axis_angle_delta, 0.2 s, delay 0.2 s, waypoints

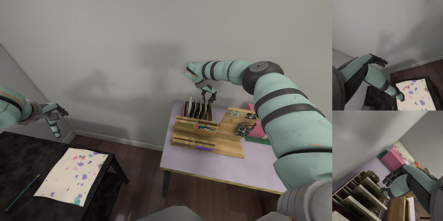R 568 -425 126, -3 -5 -100, -48 -87 6, 12, tips 13 27 104, 18 52 106, 4 52 105. L 515 223 213, 0 0 -100, -100 0 0, 81, tips 13 10 103, 18 -89 104, 3 -89 105. Base. Camera 148 -27 577, 65 -25 -72, -31 -95 4

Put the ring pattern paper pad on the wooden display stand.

right position: 0.0 0.0 -0.2; rotation: -0.18 -0.97 0.15 0.3; gripper: 1.2; thumb: 0.0 0.0 0.0; index: 0.0 0.0 -0.1; middle: 0.0 -0.1 0.0
left position: 0.0 0.0 0.0; rotation: -0.85 -0.52 0.09 0.1
